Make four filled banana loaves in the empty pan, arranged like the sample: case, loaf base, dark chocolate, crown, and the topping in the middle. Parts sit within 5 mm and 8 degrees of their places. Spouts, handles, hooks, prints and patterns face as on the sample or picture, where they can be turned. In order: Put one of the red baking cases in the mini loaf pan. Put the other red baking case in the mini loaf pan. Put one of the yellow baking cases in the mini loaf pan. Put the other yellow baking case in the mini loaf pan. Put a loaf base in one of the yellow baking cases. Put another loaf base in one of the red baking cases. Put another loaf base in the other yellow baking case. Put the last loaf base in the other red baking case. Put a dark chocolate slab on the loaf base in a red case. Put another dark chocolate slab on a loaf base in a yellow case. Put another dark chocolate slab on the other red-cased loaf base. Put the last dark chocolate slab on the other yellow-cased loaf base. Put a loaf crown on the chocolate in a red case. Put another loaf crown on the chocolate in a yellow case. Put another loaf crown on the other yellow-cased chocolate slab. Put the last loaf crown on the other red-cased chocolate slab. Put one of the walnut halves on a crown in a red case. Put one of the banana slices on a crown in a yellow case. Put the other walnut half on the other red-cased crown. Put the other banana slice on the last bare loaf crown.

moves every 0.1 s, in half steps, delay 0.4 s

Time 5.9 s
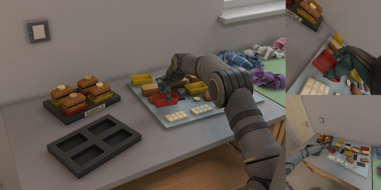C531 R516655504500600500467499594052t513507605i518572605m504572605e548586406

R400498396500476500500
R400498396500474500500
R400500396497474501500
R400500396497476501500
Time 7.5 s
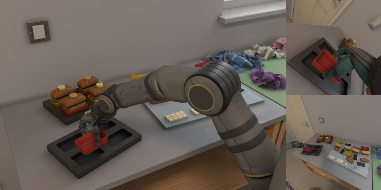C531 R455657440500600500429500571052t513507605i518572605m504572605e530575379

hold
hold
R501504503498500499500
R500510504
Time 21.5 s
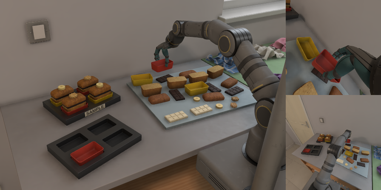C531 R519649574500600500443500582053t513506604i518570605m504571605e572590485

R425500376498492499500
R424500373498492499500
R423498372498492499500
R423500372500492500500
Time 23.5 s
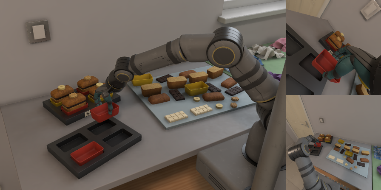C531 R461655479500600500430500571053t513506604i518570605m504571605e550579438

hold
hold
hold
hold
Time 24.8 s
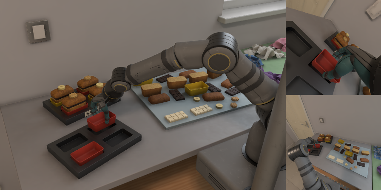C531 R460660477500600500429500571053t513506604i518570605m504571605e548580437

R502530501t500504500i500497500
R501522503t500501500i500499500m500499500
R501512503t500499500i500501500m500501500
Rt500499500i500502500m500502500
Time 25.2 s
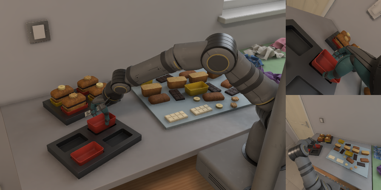C531 R460663477500600500429500570053t513506604i518570605m504571605e547581437

Rt500498500i500502500m500503500
Rt500498500i500503500m500503500
Rt500495500i500506500m500506500
Rt500497500
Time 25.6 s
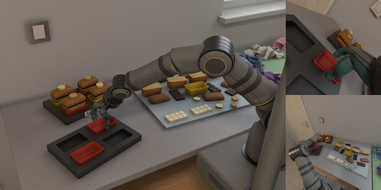C531 R460666477500600500429500570054t513505604i518571605m504571605e546583437

hold
R500490500
R500476500
R506456510t500499500i500501500m500501500
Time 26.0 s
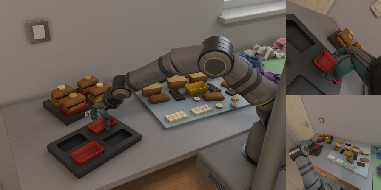C531 R460666477500600500429500570062t513501604i518576605m503576605e546583437

R512440527499504502500
R525438558499508502500
R538446588498514503500
R548462614497518505500
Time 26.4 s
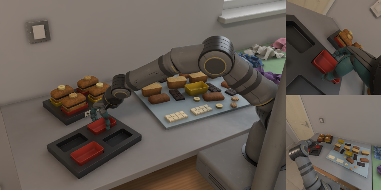C531 R460664477500600500429500570065t513500604i518578605m503578605e547582437

R555474631496522507500
R558486638496526507500
R559492641496528507500
R559496641496528507500
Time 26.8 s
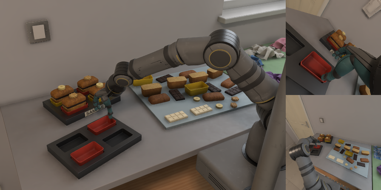C531 R463656484499600499431500573067t513499604i518579605m503579605e550578440

R559498641495528509500
R559500641495530509500
R559500641495530509500
R559500641496528507500
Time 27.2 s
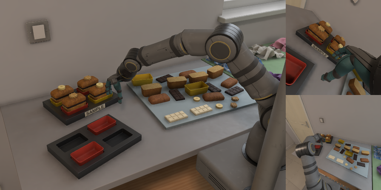C531 R471653506495600497442499581067t513499604i518579605m503579605e553577449

R559500641498526508500
R560502639498524508500
R557504635498522508500
R552508623497518505500
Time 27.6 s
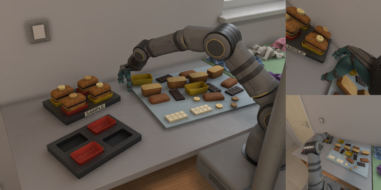C531 R481653531489599496458499591067t513499604i518579605m503579605e555582462

R545512608498514503500
R535516584499510502500
R525522558
R515520534
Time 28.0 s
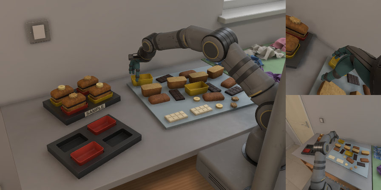C531 R491653554485599495470500595067t513499604i518579605m503579605e556591474

hold
hold
hold
hold
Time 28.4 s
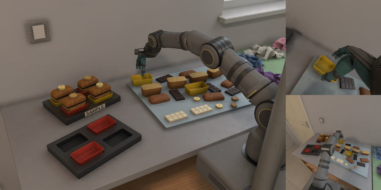C531 R496656566484599495475501597067t513499604i518579605m503579605e557598480

hold
hold
R501498498
hold
hold
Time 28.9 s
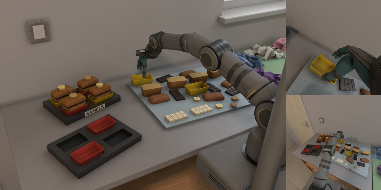C531 R497657568484599496476500597067t513499604i518579605m503579605e558601482

R500500500
hold
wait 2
R503514499
R503528499
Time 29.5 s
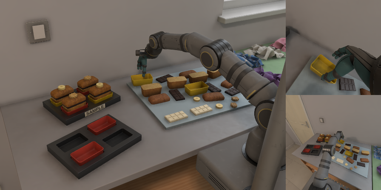C531 R496657568483599496476500597067t513499604i518579605m503579605e558600482

R503538499
R500538500t500503500i500497500m500497500
R500528500t500505500i500495500m500495500
R502518501t500505500
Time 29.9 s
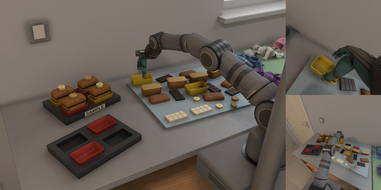C531 R496658568483599496476500597067t513499604i518579605m503579605e557600482

R502508501t500505500i500495500m500495500
Rt500505500i500495500m500495500
Rt500505500i500495500m500495500
Rt499500500i499500500m500495500
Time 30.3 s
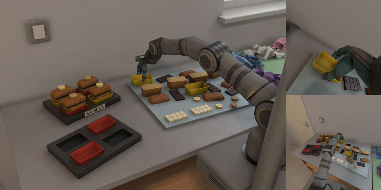C531 R496664568484599496476500597061t513502604i518575605m503576605e557602482

Rt500503500i500499500m500499500
Rt500506500i500497500
Rt500507500
Rt500507500i500496500m500498500
R502490501
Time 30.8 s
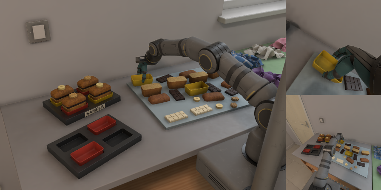C531 R496665568484599496476500597054t513505604i518572605m503571605e557603482

R502476501
R502452501
R501430498
R493414484500498500500
R480406459500494500500
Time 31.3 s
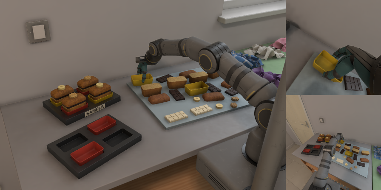C531 R496665568484599496476500597053t513506604i518571605m503572606e557603482

R465416428500490500500
R451436399500488500500
R442460383500486500500
R436478373499484502500
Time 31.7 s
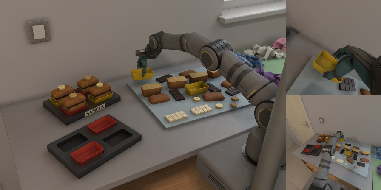C531 R496654567483599496475500597053t513506604i518571605m503572606e558597480

R434490372499484502500
R435496370500482500500
R435498370498482499500
R434498372498480499500
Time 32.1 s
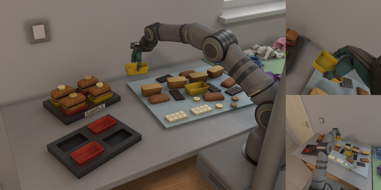C531 R489644554484599495470500595053t513506604i518571605m503572606e557588472

R433498371498480499500
R433498371500478500500
R434500369500478500500
R435498370500478500500
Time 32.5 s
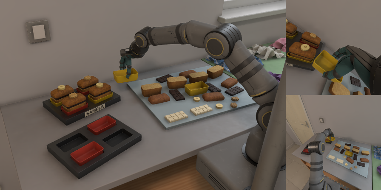C531 R477643530484598493459500591053t513506604i518571605m503572606e555580459

R434500372499480502500
R434500372497480501500
R434500372497482501500
R434500372500482500500t501506500i499496500
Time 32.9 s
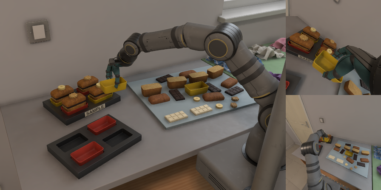C531 R467643511485599492450500587053t513506604i518571605m503572606e554578453

R434502372500482500500
R434508372500482500500
R437520375500484500500
R442536383499488502500
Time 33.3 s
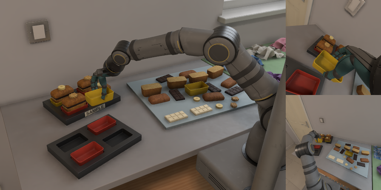C531 R454643487486598489440500580053t513506604i518571605m503572606e550579444

R451554404499490502500
R465566432
R479568461500496500500
R490558481
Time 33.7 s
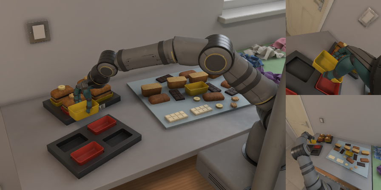C531 R444645466488599488432500574052t513506604i517571605m503571606e544585437

R498540495
R501522498
hold
R502502501
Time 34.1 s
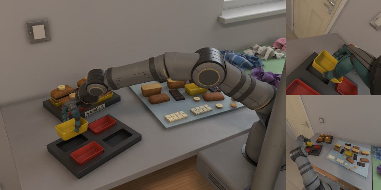C531 R438654455488598488430500571052t513506604i517571605m503571606e540590434

hold
hold
hold
hold
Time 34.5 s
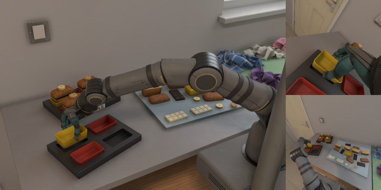C531 R437659454488598488430500571052t513506604i517571605m503571606e539593434

R503498504
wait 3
R500504500500498500500
R498510499
R497520501
R499526502
R502530501
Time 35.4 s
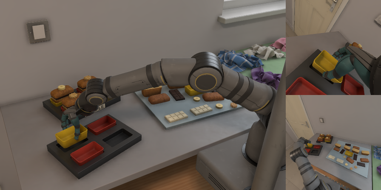C531 R437659454488598488430500571052t513506604i517571605m503571606e539592434

R502528501t499505500i500497500
R502522501t500502500i500499500m500499500
Rt500499500i500501500m500501500
Rt500498500i500502500m500502500
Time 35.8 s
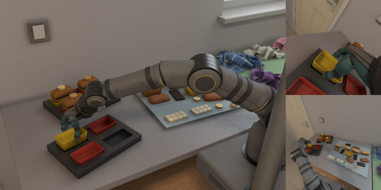C531 R437662454488599488429500570052t513506604i517571605m503571606e538594434

R502500501t500498500i500502500m500502500
Rt500497500i500503500m500503500
Rt500495500i500505500m500506500
Rt500496500m500505500
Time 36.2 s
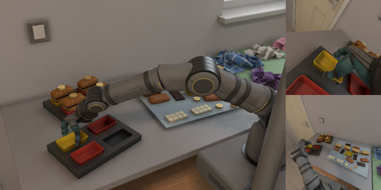C531 R437666454488599488429500570054t513505604i517572605m503572606e537595433

hold
R501490503
R501476503
R509458508t500499500i500501500m500501500
